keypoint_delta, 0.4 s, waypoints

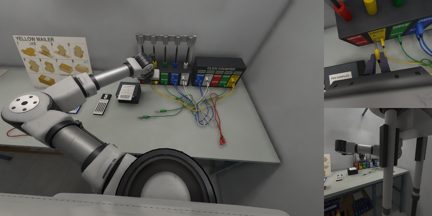R -64 490 551, 5 86 51, 100 -1 -7, 13. Base. Head 4 54. Camera 584, 0 81 59, 100 0 0

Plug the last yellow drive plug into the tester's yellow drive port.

R501506502512499499486500501 B500500500 E499499
